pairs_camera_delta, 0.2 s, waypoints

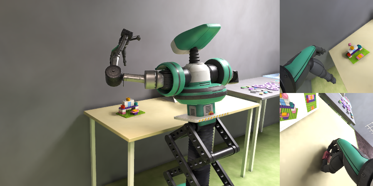R 527 98 2390, -2 97 26, 82 -13 56, 18, tips 17 23 107, 17 67 108, 6 44 74, -10 40 66, -21 39 60. L -131 -201 1848, -2 97 24, 57 21 -79, 96, tips 15 12 123, 21 -106 124, 4 -106 125, -13 -107 122, -28 -104 102. Base. Camera 1428, 2 -97 -25

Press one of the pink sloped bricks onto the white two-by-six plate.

R: position x=+0 y=+0 z=+0 rotation rx=-0.3 ry=+0.0 rz=+0.3 grip=-4 thumb thumb_x=+0 thumb_y=+2 thumb_z=-1 index index_x=+0 index_y=-2 index_z=+0 middle middle_x=+0 middle_y=+0 middle_z=-1 ring ring_x=+0 ring_y=+0 ring_z=-1 little little_x=+0 little_y=+0 little_z=-1 | L: position x=+0 y=+0 z=+0 rotation rx=+0.1 ry=+0.0 rz=-0.1 | base forward=+0 left=+0 turn_left=+0.0
